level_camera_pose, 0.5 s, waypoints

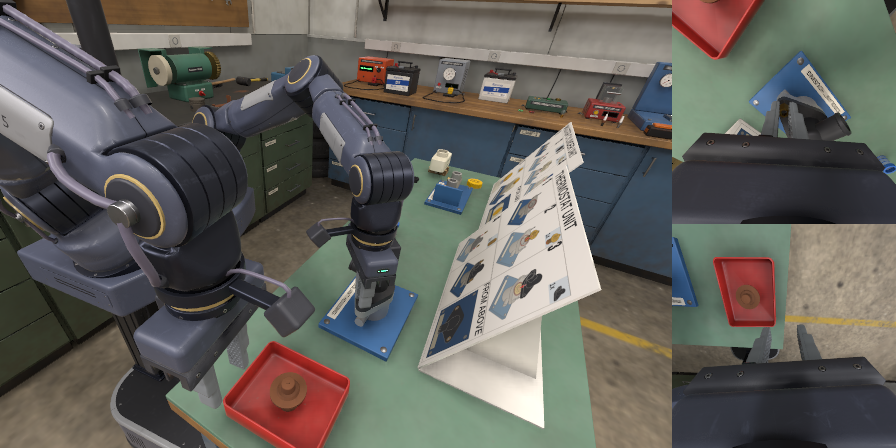R -100 322 197, 0 100 0, -36 0 -93, 36. L 70 400 396, 0 100 0, -23 0 97, 12. Camera 493, 3 54 84, 100 -6 0
R475581299500600500464500407036 L517600349500600500477500597012

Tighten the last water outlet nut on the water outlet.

L518600349500600500576500565027
